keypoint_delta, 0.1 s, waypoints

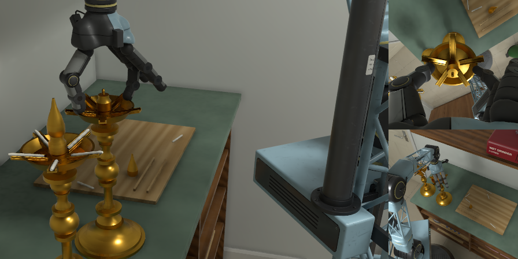R -171 406 1001, -1 100 0, 76 1 65, 89, tips 0 -56 175, 30 123 159, 0 57 176, -30 121 160. Base. Camera 756, 1 43 90, 100 -3 0

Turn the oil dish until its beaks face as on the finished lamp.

R499510500474501475530500524t500478500i500499500m500519502r500502499 B500500500
